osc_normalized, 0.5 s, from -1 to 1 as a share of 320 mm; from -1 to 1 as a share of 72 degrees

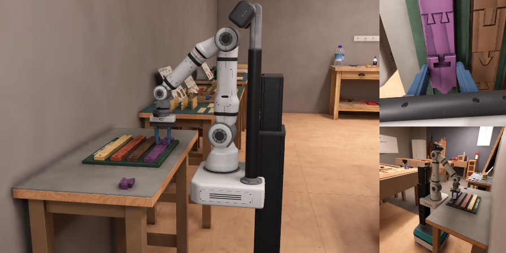R 331 -20 43, 0 1 -100, 100 2 0, 43. Base. Camera -129 1768 505, 18 -96 -21, -98 -18 0

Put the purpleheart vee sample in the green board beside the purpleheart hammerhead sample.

[0.000, 0.000, -0.025, 0.000, 0.000, 0.000, 0.38, 0.000, 0.000, 0.000]
